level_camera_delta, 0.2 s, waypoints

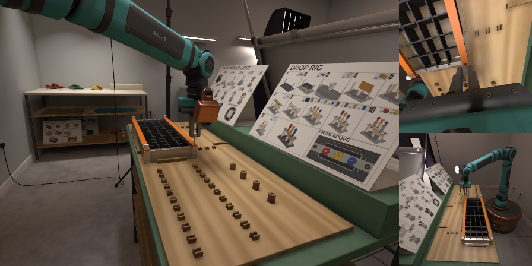R -6 198 690, 0 100 0, 93 0 37, 12. Camera 299, 1 27 96, 100 -5 0

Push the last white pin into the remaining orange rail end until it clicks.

R499501501500500500488
